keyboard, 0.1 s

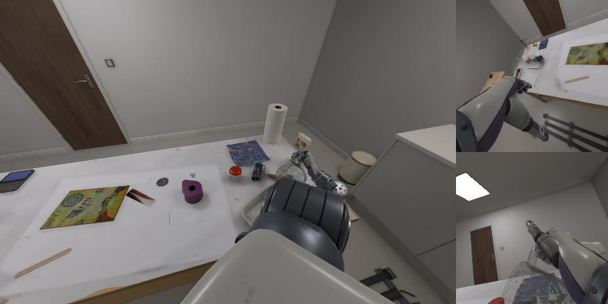R 260 452 506, -87 19 45, 21 -69 69, 0, tips 64 96 80, 23 42 58, 5 44 54, -12 46 59, -30 53 81. L -617 257 -91, 0 100 0, 83 0 -56, 96, tips 15 12 123, 21 -106 124, 4 -106 125, -13 -107 122, -28 -104 102. Base. Head -56 40. Camera 1579, 0 64 77, 100 0 0

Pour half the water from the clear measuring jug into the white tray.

R> a1 i1 l1
